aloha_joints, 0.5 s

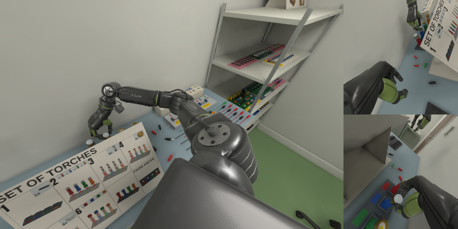R joints 56 47 -51 83 -88 73 134, 526 -220 136, -1 0 -100, 33 95 0, 22, tips 15 28 124, 24 66 125, 6 64 124, -10 43 56, -22 42 51. L joints 97 49 -97 84 113 -56 -31, 557 195 232, 0 0 -100, -50 87 0, 13, tips 15 -27 124, 15 -66 125, 7 -44 74, -10 -40 66, -21 -39 60. Torso joints 469. Base. Head -59 44. Camera 67 -71 622, 37 -62 -70, -86 -51 0
[1.696, 0.852, -1.695, 1.470, 1.967, -0.971, -0.535, 0.13, 0.015, -0.027, 0.124, 0.015, -0.066, 0.125, 0.007, -0.044, 0.074, -0.010, -0.040, 0.066, -0.021, -0.039, 0.060, 0.983, 0.815, -0.886, 1.456, -1.532, 1.281, 2.345, 0.23, 0.015, 0.028, 0.124, 0.024, 0.066, 0.125, 0.006, 0.064, 0.124, -0.010, 0.043, 0.056, -0.022, 0.042, 0.051, 0.469, 0.000, 0.000, 0.000, -1.031, 0.769]

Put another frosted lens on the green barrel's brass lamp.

[1.698, 0.854, -1.695, 1.474, 1.965, -0.970, -0.532, 0.13, 0.016, -0.027, 0.124, 0.015, -0.066, 0.125, 0.007, -0.044, 0.074, -0.010, -0.040, 0.066, -0.021, -0.039, 0.060, 0.936, 0.984, -0.834, 1.638, -1.497, 1.259, 2.472, 0.33, 0.015, 0.024, 0.124, 0.024, 0.070, 0.125, 0.006, 0.071, 0.125, -0.010, 0.041, 0.062, -0.022, 0.041, 0.055, 0.469, 0.000, 0.000, 0.000, -1.029, 0.769]
